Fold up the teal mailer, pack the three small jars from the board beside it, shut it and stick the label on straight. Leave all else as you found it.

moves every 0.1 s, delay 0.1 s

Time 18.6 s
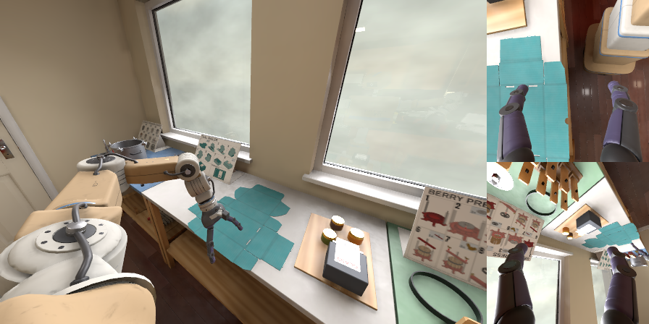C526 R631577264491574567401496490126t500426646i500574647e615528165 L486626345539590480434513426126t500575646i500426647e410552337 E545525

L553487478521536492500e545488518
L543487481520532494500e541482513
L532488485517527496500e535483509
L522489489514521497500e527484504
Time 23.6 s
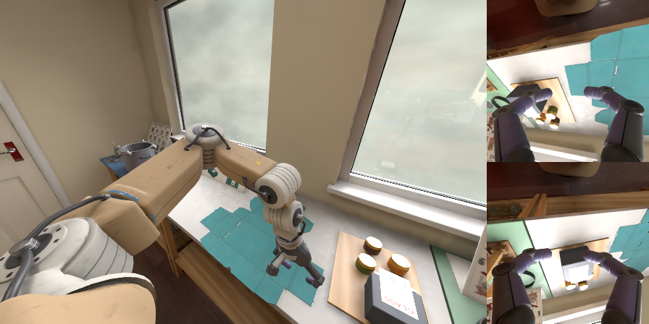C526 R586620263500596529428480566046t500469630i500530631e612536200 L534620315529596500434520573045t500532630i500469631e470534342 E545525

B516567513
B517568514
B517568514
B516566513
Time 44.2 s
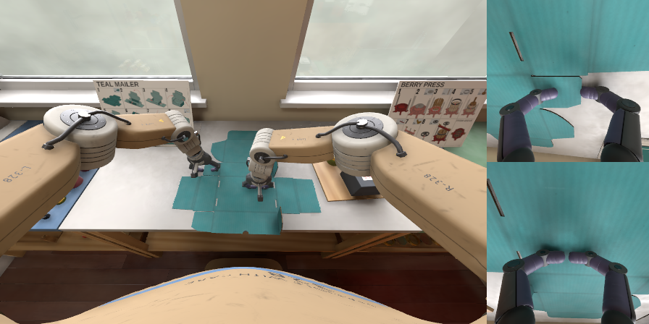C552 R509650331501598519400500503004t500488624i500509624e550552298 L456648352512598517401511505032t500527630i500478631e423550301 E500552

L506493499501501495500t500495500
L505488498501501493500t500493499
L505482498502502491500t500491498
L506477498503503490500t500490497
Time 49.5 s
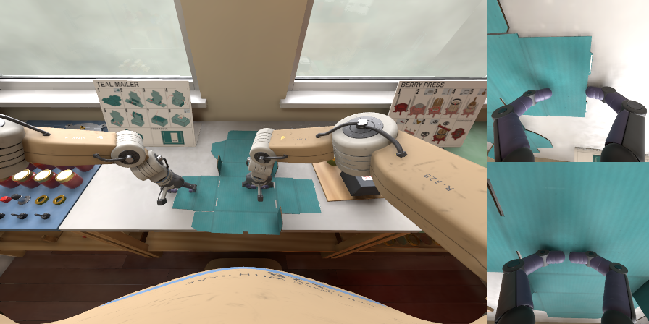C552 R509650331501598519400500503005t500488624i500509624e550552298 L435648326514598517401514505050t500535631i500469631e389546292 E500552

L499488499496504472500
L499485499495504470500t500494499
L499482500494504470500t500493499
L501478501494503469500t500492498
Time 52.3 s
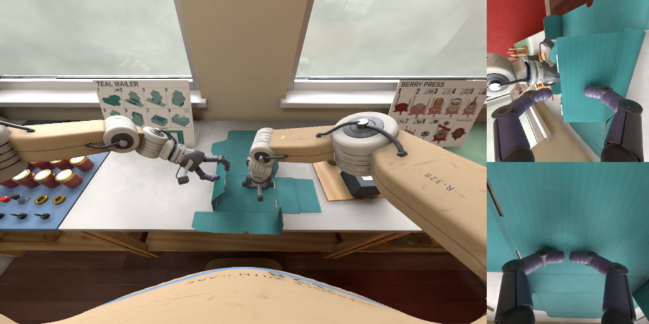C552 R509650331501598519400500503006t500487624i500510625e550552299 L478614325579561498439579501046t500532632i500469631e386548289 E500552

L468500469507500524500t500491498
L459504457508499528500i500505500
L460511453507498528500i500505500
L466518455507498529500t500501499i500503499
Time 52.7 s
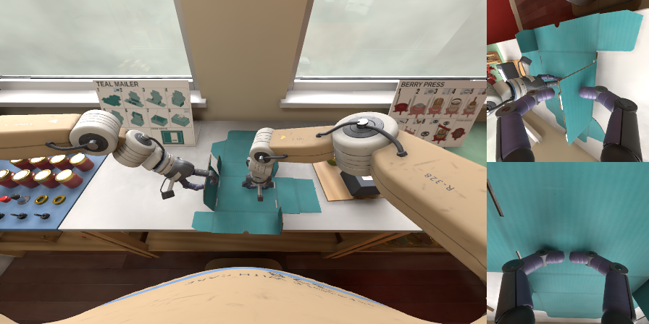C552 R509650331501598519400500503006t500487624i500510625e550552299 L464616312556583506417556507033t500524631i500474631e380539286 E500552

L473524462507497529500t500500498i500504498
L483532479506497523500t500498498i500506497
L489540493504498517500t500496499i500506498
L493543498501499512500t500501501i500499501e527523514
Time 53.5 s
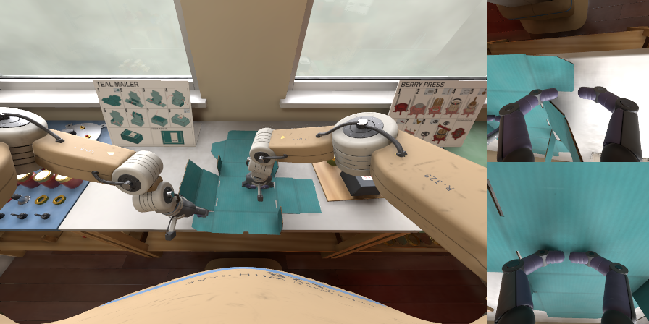C552 R509650331501598519400500503006t500487624i500510625e550552298 L451644299513598517401512505028t500523630i500478630e396547295 E500552

hold
L501499499
hold
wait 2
L503504499
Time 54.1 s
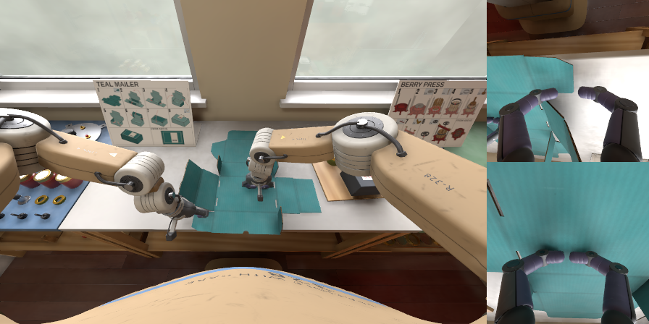C552 R509650331501598519400500503006t500487624i500510625e550552299 L451644299512598517401512505029t500523630i500478630e396547295 E500552

L505510499
L505510499
L504506499
L506502498
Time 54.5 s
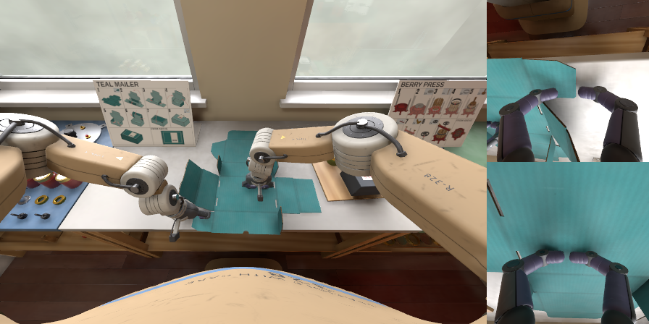C552 R509650331501598519400500503006t500487624i500510625e550552299 L452647299512598517401512505029t500523630i500478630e398550295 E500552

L508500499
L508499500
L508499499
L507497500500500498500t500497499
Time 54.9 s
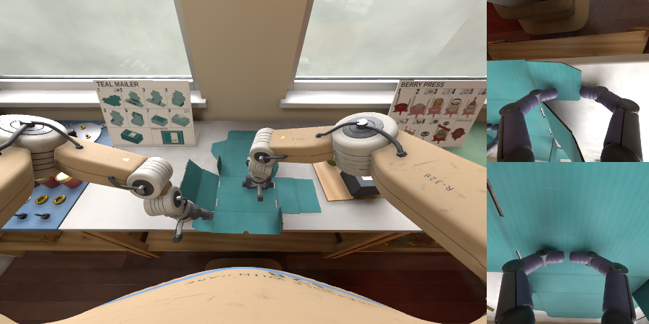C552 R509650331501598519400500503006t500487624i500510625e550552299 L454648299512598517401511505031t500526631i500478630e400551296 E500552

L506495500500500497500t500495498
L505490500500501494500t500493498
L504485500500501492500t500492497
L505480500500501491500t500490496
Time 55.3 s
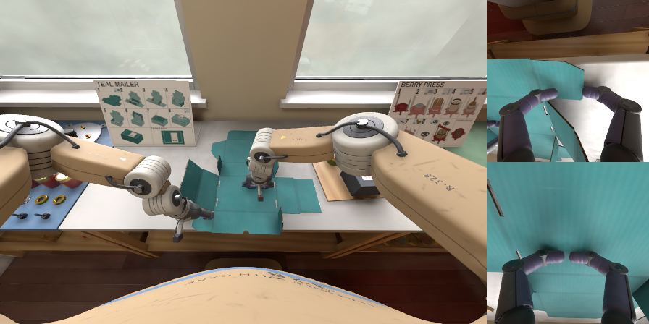C552 R509650331501598519400500503006t500487624i500510625e550552299 L455647299516597516401515506034t500529632i500478630e398551295 E500552

L508476500500502490500t500490496
L513474499500502491500t500489496e487486495
L518476499500501494500t500490497
L522481499500501497500
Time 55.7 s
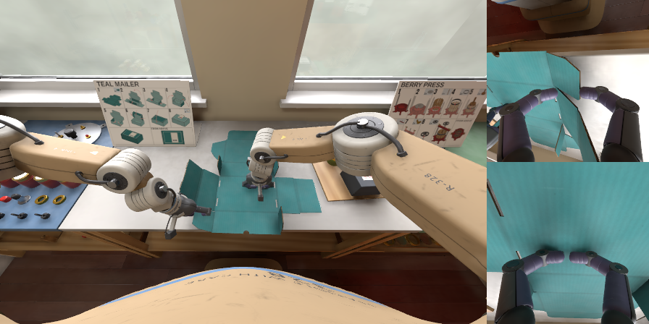C552 R510650331501598519400501503006t500487624i500510625e551552299 L457637299528595516404527507029t500524629i500478630e390546292 E500552

L526487498
L529497499t500500501
L532507499t500502503
L534513498t500506506
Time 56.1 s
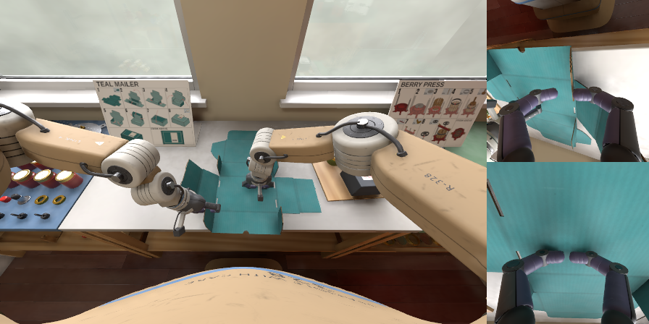C552 R509650331501598519400500503006t500487624i500510625e550552299 L467632299531594516405530508020t500514624i500478630e397543296 E500552

L534515498500499502500t500508506
L529516498501499505500t500506504
L526520499501499507500t500505503
L518520499501499508500e540509502
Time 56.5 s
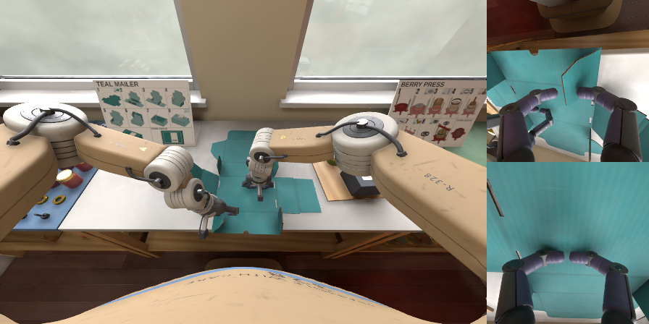C552 R509650331501598519400500503006t500487624i500510625e550552299 L480638299527595516404526507027t500522630i500478630e414548300 E500552

L510517499501498507500e530506500
L505510499t500501500
hold
Lt500500501
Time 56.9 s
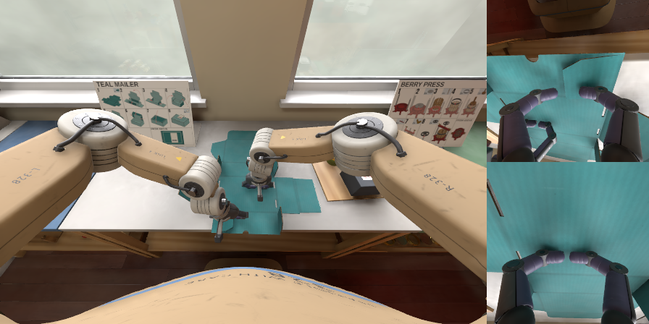C552 R509650331501598519400500503006t500487624i500510625e549552299 L485646299517597517402517506030t500525631i500478630e428552300 E500552

hold
L500498499t500495500i500505500
L493487499500501497500
L483476498500501495500t500495499i500505500
L473477491t500497500i500505500
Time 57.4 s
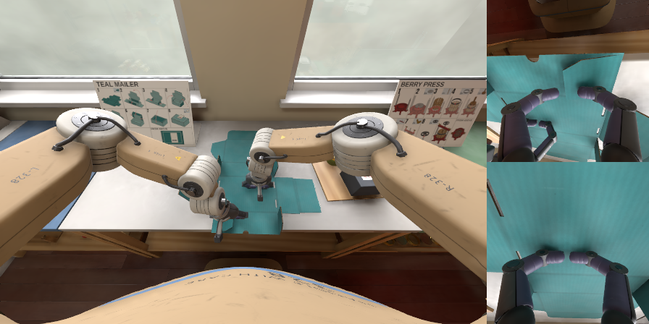C552 R509650331501598519400500503006t500487624i500510625e549552299 L484644299519597517402518506024t500521630i500481630e425551301 E500552

L467485485499500500500t500498500i500505500
L468494486496500501500t500497500i500505500
L475501492493500501500t500496500i500505500
L486502496494500500500t500496500i500505500
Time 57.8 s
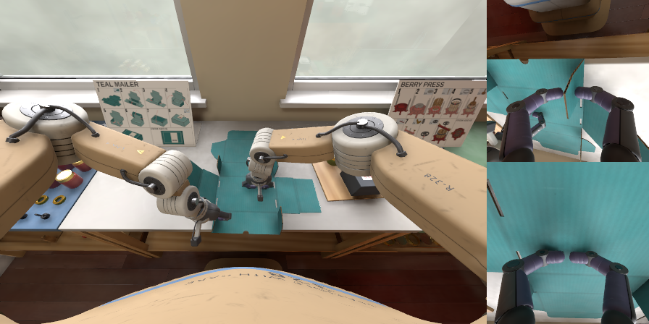C552 R509650331501598519400500503006t500487624i500510625e550552299 L471637294521597515402521506015t500518630i500486630e411546300 E500552

Lt500496500i500505500
Lt500496500i500505500
L501499499t500496500i500505500
Lt500496500i500504500
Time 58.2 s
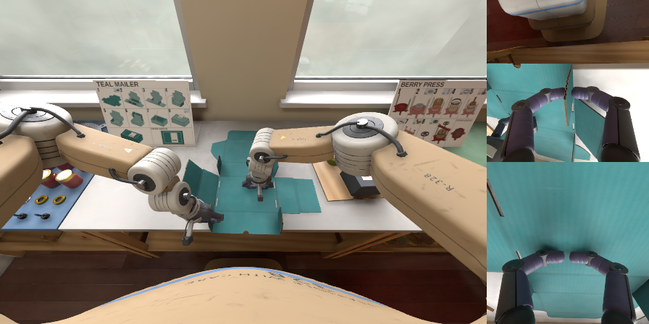C552 R509650331501598519400500503006t500487624i500510625e550552299 L468638293522597510402521505004t500513630i500492631e406547299 E500552

Lt500500499i500501500
Lt500496497i500507495
L501499500t500492494i500514490
L502497502t500488492i500518487
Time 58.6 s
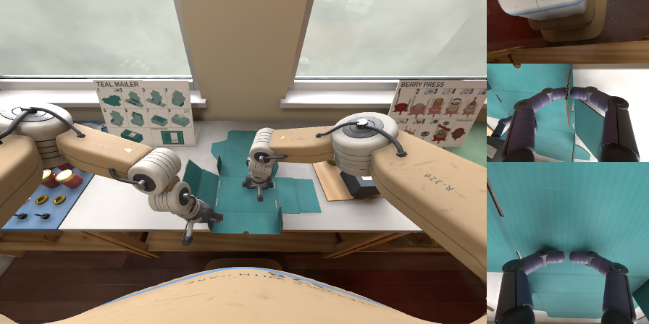C552 R509650331501598519400500503006t500487624i500510625e550552299 L468638293521597510402521505000t500511630i500494631e406547299 E500552

L502494505
L503490512t500487492i500517488e501487502
L503487519e502486501
L503488525
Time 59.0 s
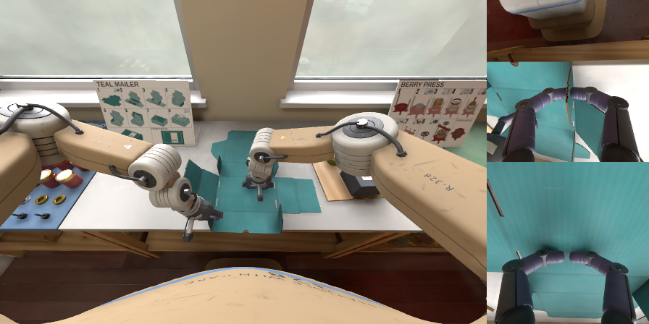C552 R509650331501598519400500503006t500487624i500510625e550552299 L468636295521597509402521505000t500510630i500496630e406544299 E500552

L503491529501500500500
L503496532
L504501533
L503508530
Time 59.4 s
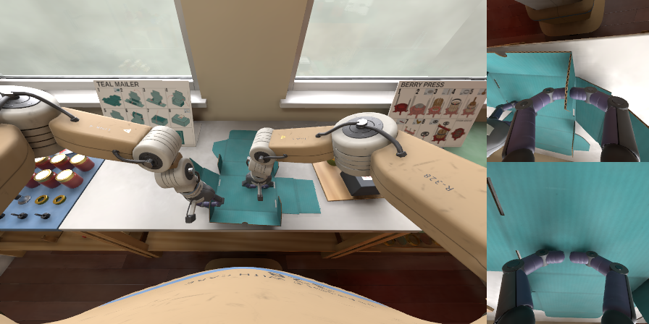C552 R509650332501598520400500503006t500487625i500510625e550552299 L468633307520597509402520505000t500510629i500495630e406540300 E500552

L503513525
L502512517t500489494i500519486
L502508508
L501505503
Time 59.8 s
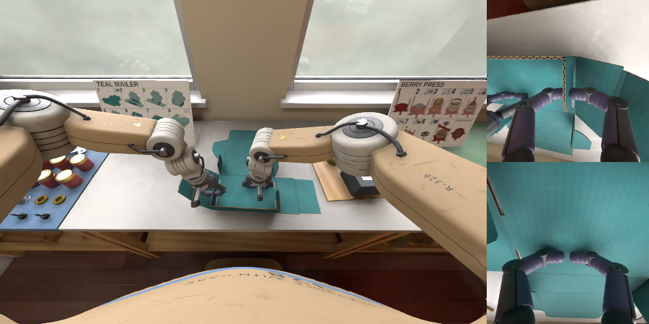C552 R509650331501598519400500503006t500487625i500510625e550552298 L469637317520597509402520505000t500509628i500494630e408543300 E500552

L501503500
hold
hold
Lt500495498i500511493
L501503499t500499500i500501500
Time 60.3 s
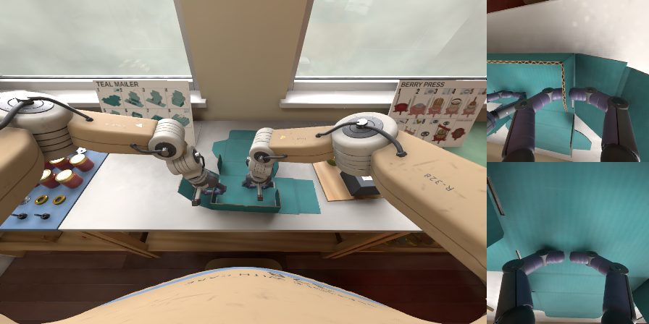C552 R509650331501598519400500503006t500487625i500510625e550552298 L469637318520597510402520505000t500509628i500494630e408543300 E500552

L501504499t500502500i500498500
L501503498t500505501i500497500
Lt500511501i500487499
Lt500515501i500484499
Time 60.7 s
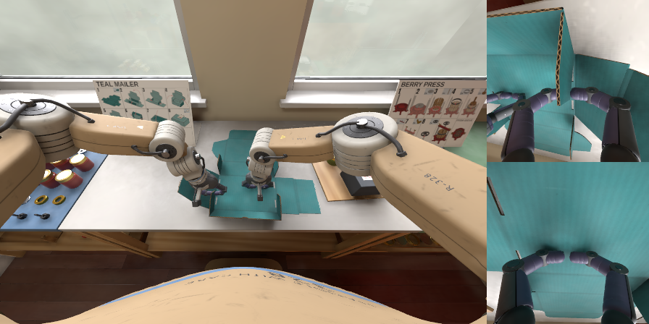C552 R509650331501598519400500503006t500487625i500510625e550552298 L469639318521597510402520505005t500513628i500491631e408544300 E500552

Lt500508501i500488500
L501498502t500503501
L501494519501500500500
L502489537503501500500e511491503
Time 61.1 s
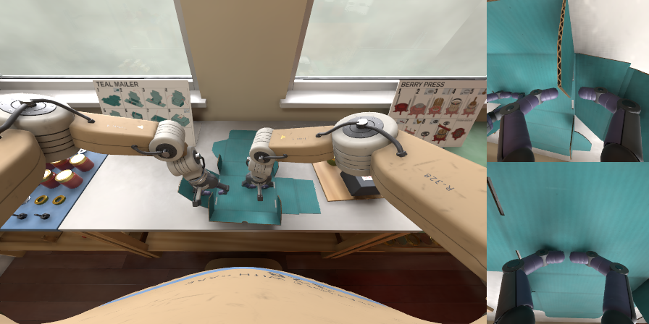C552 R509650331501598519400500503006t500487625i500510625e550552298 L469638319521597510402520505029t500523630i500478630e408544300 E500552

L502491545504501500500e516492504
L502495547504501500500e520498504
L502499547504501500500e524503503
L502502547504500500500e530506502
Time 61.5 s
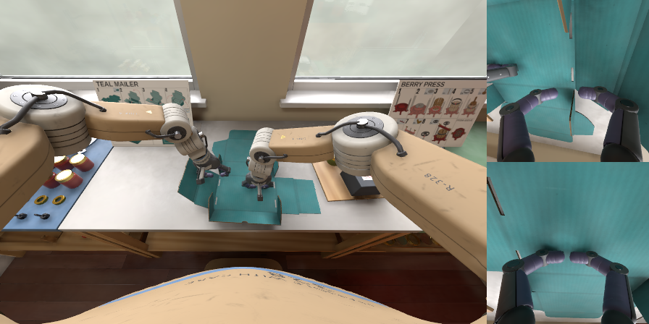C552 R509650331501598519400500503007t500487625i500510625e550552298 L469635340521597514402520508029t500523630i500478630e415541301 E500552

L502505544504500500500
L501506540504501500500
L501504525
L501501510
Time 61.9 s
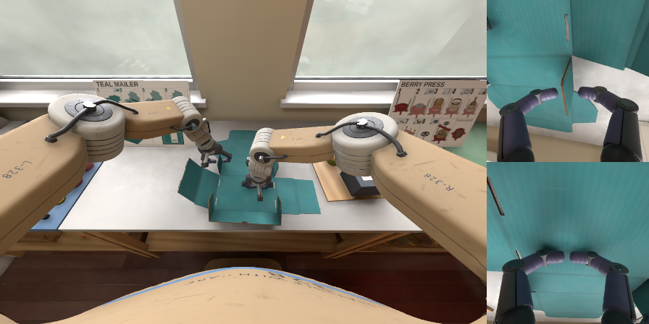C552 R509650331501598519400500503007t500487625i500510625e549552298 L470638358522596518403520510029t500523630i500478630e429546301 E500552

hold
hold
hold
hold
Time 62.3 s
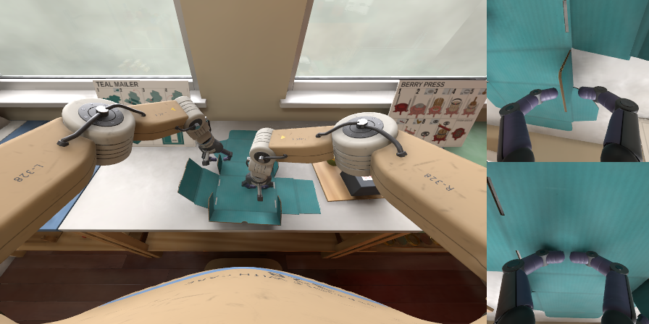C552 R509650331501598519400500503007t500487625i500510625e550552298 L470638360522596519403520510029t500523630i500478630e432547301 E500552

hold
L499499498
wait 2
L500499498
hold
Lt500495500i500505500
hold
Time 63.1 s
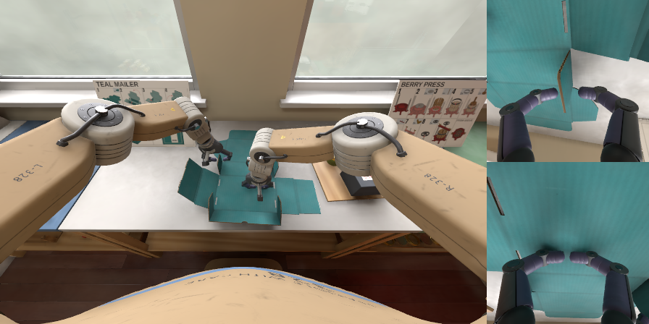C552 R509650331501598519400500503007t500487625i500510625e550552298 L470639359522596519403520510029t500523630i500478630e432547301 E500552

Lt500495500i500505500
Li500505500
Lt500498500i500505500
Lt500498500i500505500
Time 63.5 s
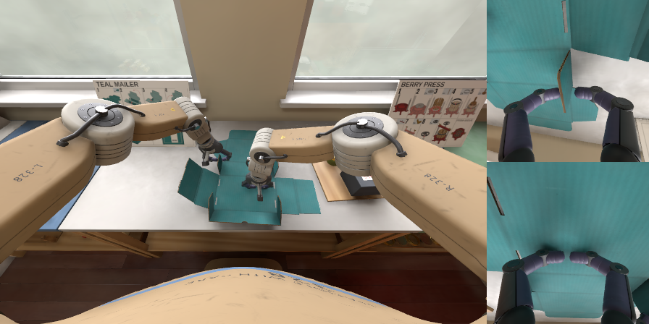C552 R509650331501598519400500503007t500487625i500510625e550552298 L470639359522596519403520510018t500518630i500483631e432547301 E500552

Lt500497500i500505500
Lt500496500i500505500
Lt500496500i500505500
Lt500496500i500505500
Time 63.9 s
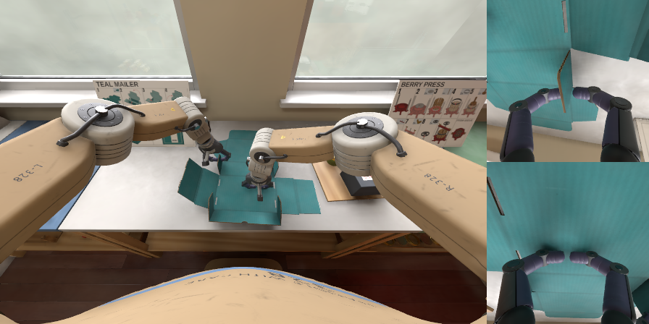C552 R509650331501598519400500503007t500487625i500510625e550552298 L470639359522596519403520510008t500514630i500489631e432547301 E500552

Lt500496500i500505500
Lt500496500i500504500
Lt500499499i500503498
Lt500495496i500510493
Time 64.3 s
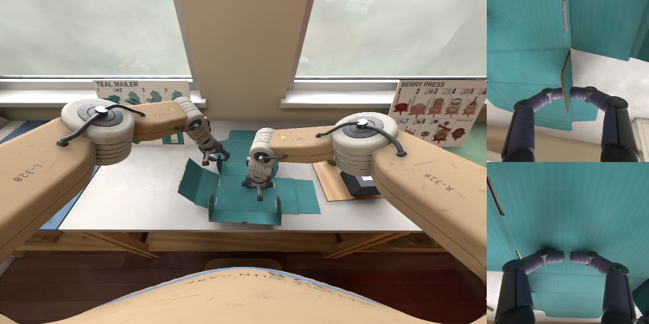C552 R509650331501598519400500503007t500487625i500510625e550552298 L470639359522596519403520510000t500510630i500494631e432547301 E500552

Lt500491493i500516488
Lt500489492i500518487
Lt500488492i500518487
L502496495501500500500
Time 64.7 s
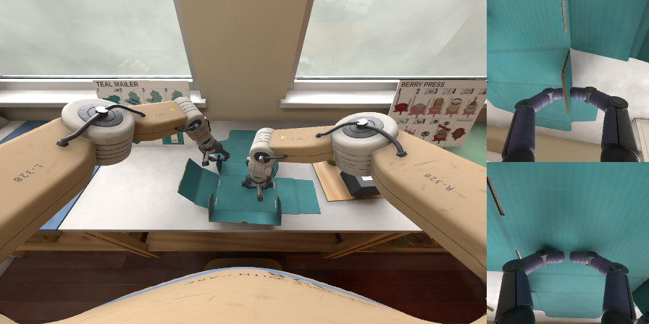C552 R509650331501598519400500503007t500487625i500510625e550552298 L470639359521596519402520510000t500510629i500495630e432547300 E500552

L503493492502500499500
L502490485502501498500
L501488479502501497500
L501488473503501497500
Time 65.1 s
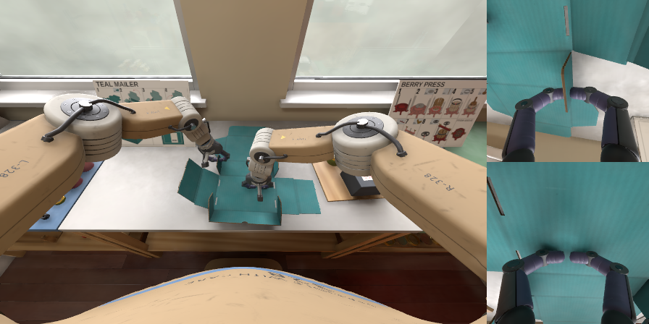C552 R509650331501598519400500503007t500487625i500510625e550552298 L470637357522595521403520510000t500510630i500495630e425545301 E500552

L501490469503501497500
L501495467503502496500
L501501466503502496500
L501509467502502496500
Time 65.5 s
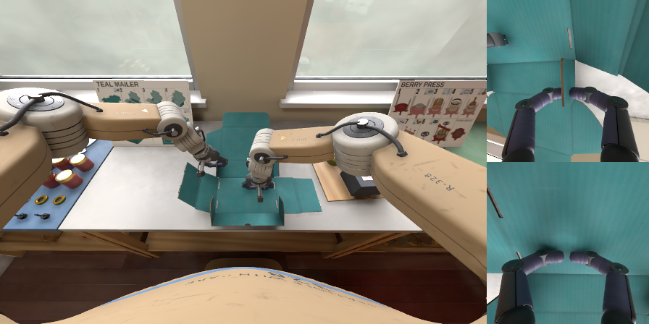C552 R509650330501598519400500502007t500487625i500510625e550552298 L469633347526593527404524512000t500510629i500494631e411542300 E500552

L502515470502502497500t500489494i500520485e486511495
L501520474502502498500
L501521480501502498500t500491497i500521485
L500516490500501498500t500490496
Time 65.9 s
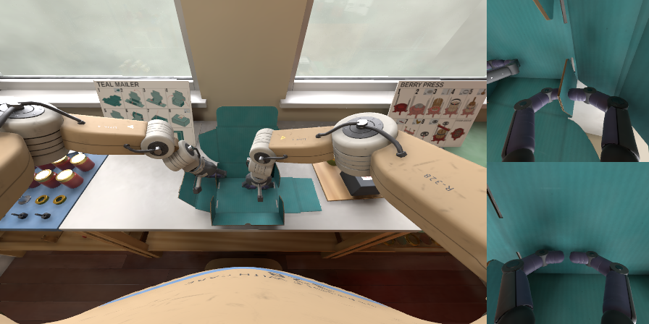C552 R509650331501598519400500503007t500487625i500510625e550553299 L469637336531590531405527515000t500508626i500493631e403545299 E500552

L501510496
hold
L501505501
hold
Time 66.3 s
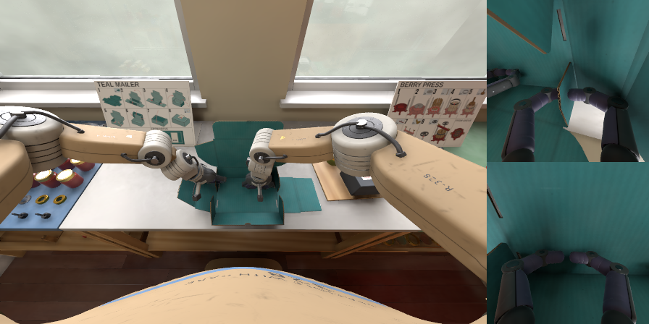C552 R509650331501598519400500503007t500487625i500510625e550553299 L469639333532589532406529515000t500508625i500492631e401548298 E500552

R501503499
R502482497500499500500t500495505i500508505
R504457494500498500500t500492505i500510505
R509442489500498501500t500493502i500508502e524458509
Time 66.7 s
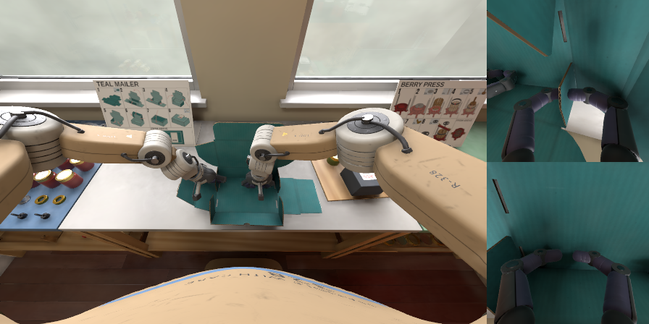C552 R509645330501598519400501502017t500483629i500516629e551551299 L469640333533589532406529515000t500508626i500492631e401548297 E500552

R514442483e528459506
R517450480497505504500t500498500e531467504
R516462480494512507500e534473501
R513476482491518511500e534487498
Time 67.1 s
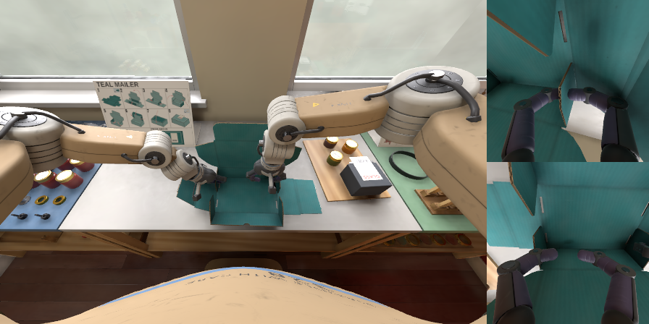C552 R515623323497598517400496506029t500477630i500522631e563535302 L469640333533589532406529516000t500508626i500493631e401548297 E500552

R509489485489521513500e536501498
R507495487488522514500
R506498488489521514500
R505500489489521514500
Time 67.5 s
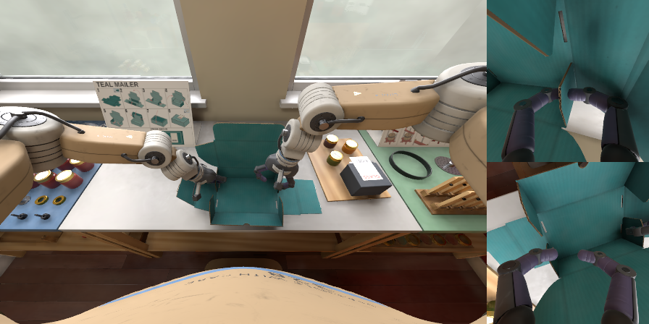C552 R518618317481598505409480537029t500477630i500522631e578533301 L469640333532589532406529516000t500508626i500493631e401548297 E500552

R504502490489521514500
R504502490490521514500
R504502490490522515500
R503503490489522515500
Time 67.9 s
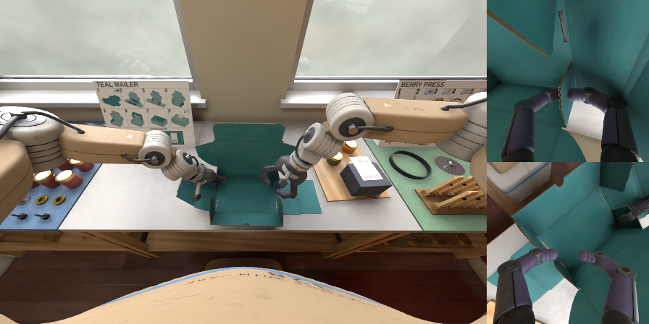C552 R519619313462592500431472567029t500477630i500522631e593541296 L469640333532589532406529516000t500508626i500493631e401548297 E500552

R503503490489521515500
R503503489489520516500
R502503489489519517500
R501504490490518518500
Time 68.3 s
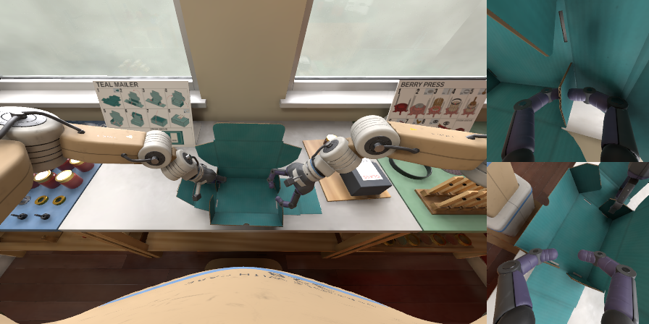C552 R519621309441581500463473589029t500477630i500522631e607550287 L469640333532589532406529516000t500508626i500493631e401548297 E500552

R500504490490517519500
R498504489490515521500
R496504490491511524500
R493504493494505526500
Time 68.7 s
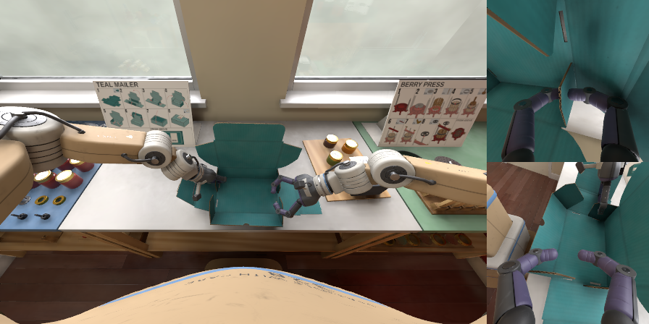C552 R518622305421561506493481598029t500477630i500522631e617560273 L469640333532589532406529516000t500508626i500493631e401548297 E500552

R491507495497500526500
R489516499500498524500
R488524502500498520500
R492516506498499512500
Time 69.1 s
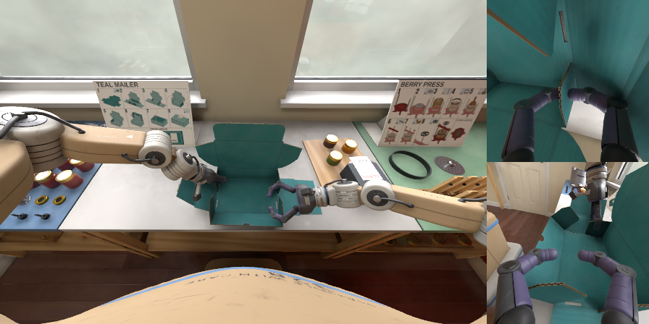C552 R514627304404529504499485599029t500477630i500522631e616572266 L469640333532589532406529516000t500508626i500493631e401548297 E500552

R496503509495499504500
R499498513492500500500
R499498517490500500500
R499499519490500500500
